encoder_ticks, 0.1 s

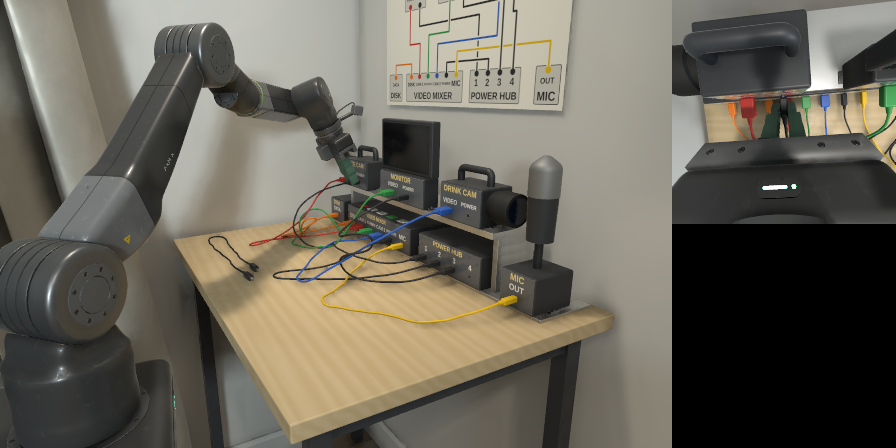R joints -51 56 41 -19 65 49, 629 508 153, 43 6 -90, 13 -99 0, 11. Torso joints 369. Base. Camera 207 -629 375, 30 91 -27, 95 -32 -3
1465,2687,2518,1830,2785,2607,11,369,0,0,2048

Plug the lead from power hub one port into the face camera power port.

1471,2702,2502,1819,2772,2607,0,369,0,0,2048
